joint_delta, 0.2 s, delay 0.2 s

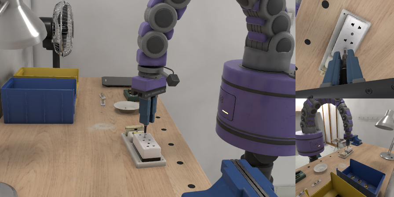R joints -11 14 -20 25 46 14 49, 474 217 112, 0 0 -100, 72 69 0, 14. Torso joints 200. Base. Camera 617 1092 443, -15 -94 -29, -99 14 6

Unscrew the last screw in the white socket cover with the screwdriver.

R447506572506357483037491 B500500500
